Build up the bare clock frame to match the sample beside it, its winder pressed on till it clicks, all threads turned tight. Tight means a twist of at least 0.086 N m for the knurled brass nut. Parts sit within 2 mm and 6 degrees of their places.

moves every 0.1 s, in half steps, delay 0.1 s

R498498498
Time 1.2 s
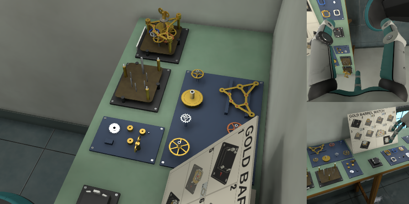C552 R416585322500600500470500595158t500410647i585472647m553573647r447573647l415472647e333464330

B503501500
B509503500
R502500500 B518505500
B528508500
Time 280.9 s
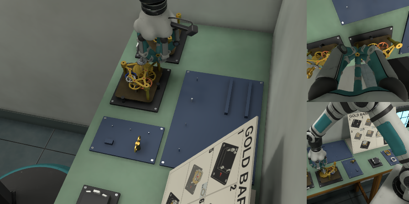C552 R495655412500600500400500494011t500485646i512496646m507510645r493511645l487496646e430518387

R498498498500600500500i493502496l508502496
R498498498500604500500
R498496496500606500500
R498496496500604500500
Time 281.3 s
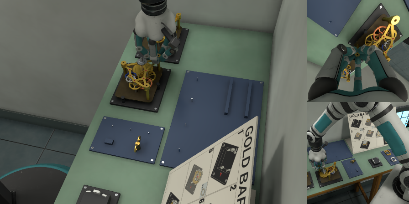C552 R495655412500600500423500564011t500486645i512496646m507510645r493511645l486496646e430518387

R498498496500604500500t500504498m496496497r503494497l509500496
R498498496500604500500
R498498496500604500500
R498498496500606500500i494502497r503493496l509501495
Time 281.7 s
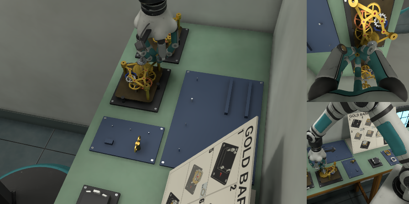C552 R495655412500600500491500600011t500486645i512496645m507510645r492511646l486496646e429518387

R498498496500606500500
R498498496500604500500
R498498496500604500500m495495496
R498496496500604500500
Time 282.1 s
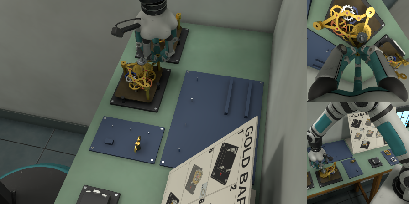C552 R495655412501600500564500577011t500486645i512497646m507510645r492511645l487496646e429518387

R496496496500604500500
R496498496502606500500l508500496
R496498496502606500500r504493496
R496496496500604502500
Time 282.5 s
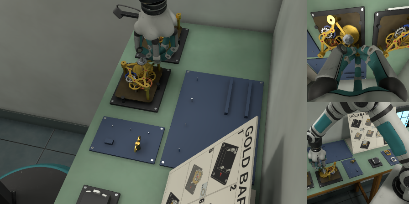C552 R495655412501600500600499508011t500486645i513497646m507511645r492511645l487496646e429517387

R496498496500604502500m495494496
R496498496500604500500
R496496496500604500500i492501496l507502496
R496498496500606500500r503494496
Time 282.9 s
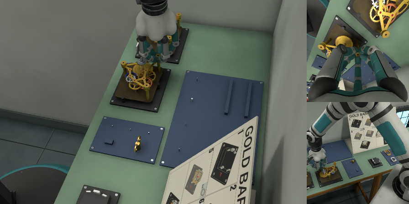C552 R495655412500600500576500435011t500486645i513497646m508510645r493511645l488495646e430518387

R496498496500606500500
R496496498500604500500
R496496498500604500500
R496498498500604500500
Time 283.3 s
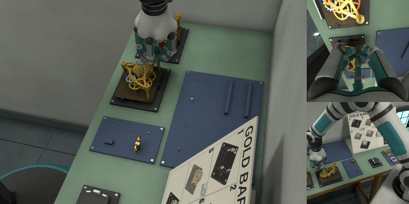C552 R495655412500600500507500400011t500486646i513496646m508510645r493510645l487495646e430518387

R496498498500604500500t500503499i493502496m495496497r502495497l506501497
R498496498500606500500t500502500i497501499m498498499r501498499l503501499
R498496498500604500500t500500499i501500500m500501500r500501500l500501500
R498498498500576500500t500500499l500500499
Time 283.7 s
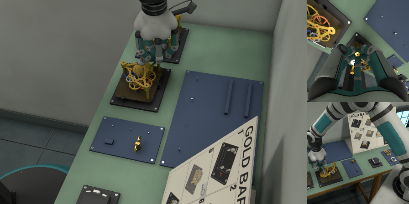C552 R495655412500600500434500425012t500485646i513496647m508510645r492511645l487495646e430518387

R498498498500536500500t500499499m501501499r500500499l500499499
Ri501500500m501501500r499501500l499499500
Rl500499500
hold
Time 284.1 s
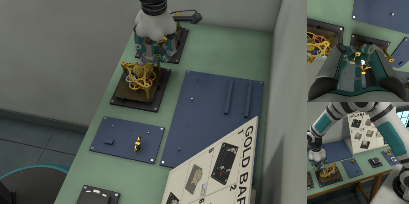C552 R495655412500600500417500444014t500484646i515495647m509511645r492512645l485495646e430518387

R498498498500472498500
R498498498500430498500
R498498498500402500500
R500498498500396500500
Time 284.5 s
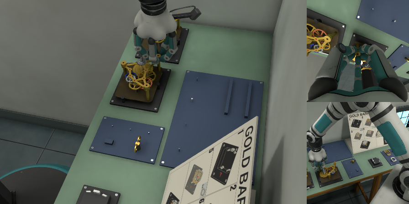C552 R495655412500600500441500419015t500484645i515495647m509512645r492512645l486495646e429518387

R500498498500396500500
R498498496500396500500
R498498496500396502500
R498498498500396502500
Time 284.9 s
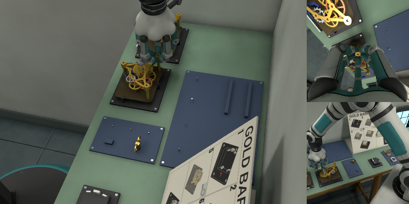C552 R495655412500600500516500401015t500484645i515495647m509512645r492512645l486494646e430518387

R498500498500394500500i499500499
R498498498502394500500
R498498498502396500500
R498498498500396500500
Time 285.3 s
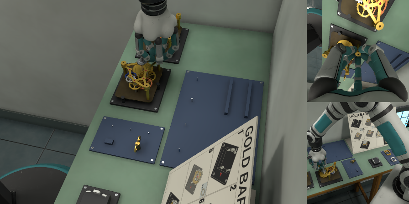C552 R495655412500600500581500442015t500484645i515495646m509512646r492512645l486494646e430518387

R498498498500396500500
R498498498500396500500m499499499
R498498498500396500500r500499500
R498498498500394500500m499498499
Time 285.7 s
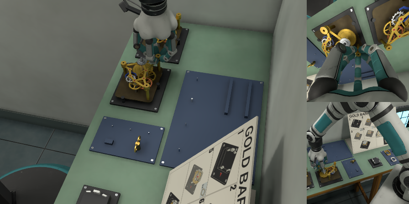C552 R495655412500600500599500516016t500484645i515495646m509513646r492513645l486494646e430518387

R498498498500394500500
R498498498500396500500
R498498498500396500500
R498498498500396500500m500498499r502499499
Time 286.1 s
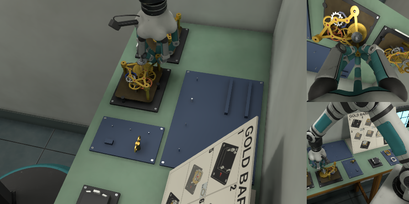C552 R495655412500600500557500582016t500484645i515495646m509512645r490512646l486494646e430518387

R498498498500396500500
R498498498500396500500
R498498496500396500500m499498499
R498498496500394500500m499499499r502499498
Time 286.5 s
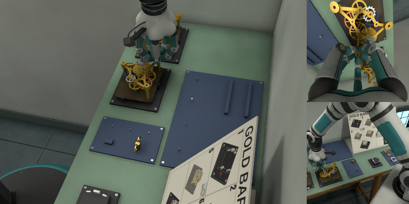C552 R495655412500600500483500598015t500484645i515495646m509511645r491512645l485494646e430518387

R498498498500394500500m499500500
R498498498500396500500
R498498498500396500500m500500501r502499499l500501499
R498498496500396500500t500500501i498500500m501501502r498503502l499501500
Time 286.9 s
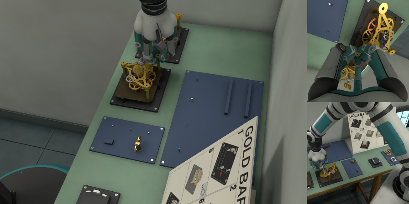C552 R495655412500600500418500557014t500484645i515495646m508511645r492512644l485494646e430518387

R498498496500396500500t500503501i497501500m499499501r497503502
R498498498502408500500m498499501r497503502l499500501
R498498498502448500500t500500499i499500500m499499500r499500501l501501500
R498498498500484498500t500503498i495501497m497496497r503495498l506502497
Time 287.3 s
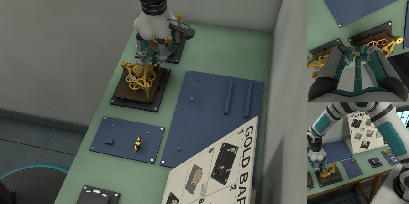C552 R495655412500600500400500490015t500485647i513496646m508511647r489515646l484494647e430518387

Rt500504497i493502496m496494496r505493496l508503496
R498498500500500500500t500503498i496502497m498497497r503496497l505502497
Rr501499499
hold
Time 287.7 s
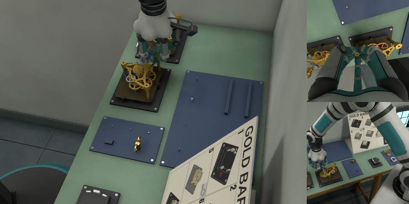C552 R495655412500600500401500487011t500485646i512496646m507510645r492511644l486495646e430518387

R498498498500514500500t500504498i494502497m497496497r502497498l505501497
R498496498500552500500i493502496m496495497l506502497
R498496498502588500500i495501497m497496498r501498499l505501498
R498496498502602500500t500503499i496501498m498497499
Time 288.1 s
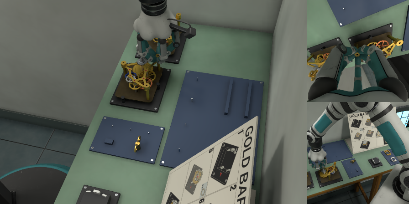C552 R495655412500600500401500514011t500485645i512496645m507510645r492511644l486496646e430518387

R500496498500604500500i495502497m497496498r502497499l506500497
R500498498500606500500t500504498i494503497m497495497r502496498l508501496
R500498498500606500500m496495496l508500496
R498496496500604500500
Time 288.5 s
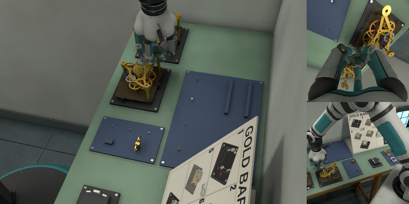C552 R495655412500600500440500580011t500486645i512496645m507510645r492511645l486496646e430518387

R498498496500604500500r502496497
R500498496500604500500
R500496496500604500500r503495497
R498496496500606500500
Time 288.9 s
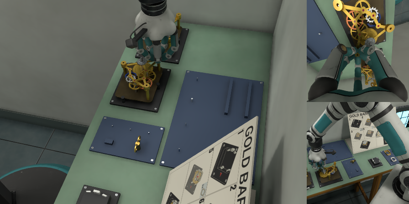C552 R495655412500600500514500599011t500486645i512497645m507510645r492512644l486495646e430518387

R498498496500606500500i494501496
R498498496500604500500
R498496496500604500500l506501497
R498496494500604500500l505502497
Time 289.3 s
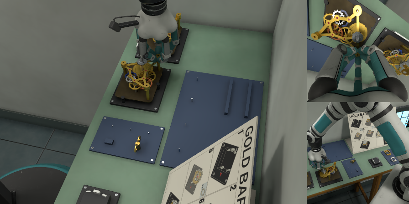C552 R495655412500600500581500559011t500486645i512496645m508510645r493512644l487495645e430518387

R498498494500604500500t500502499m495494496
R496498496500606500500
R496496496500606500500i493503497r501495498
R496496494500604500500
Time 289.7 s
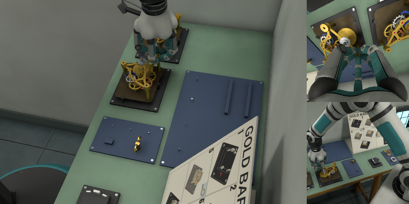C552 R495655412500600500599500484011t500486645i512496645m508510645r493512644l487495645e430518387

R496498496502604500500
R496498496502604500500i492503496
R496496496500604500500
R496498496500606500500t501503498i493503495
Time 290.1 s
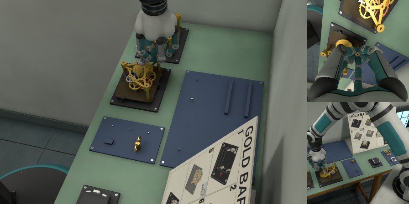C552 R495655412500600500559500419011t500486645i513496646m508510645r493511644l487495645e430518387

R496498496500606500500t501503498
R496496496500604500500t501503498
R496496498500604500500t501503498r501495497
R496496498500604500500t501503499i494502497m496496497r501496498l504502498
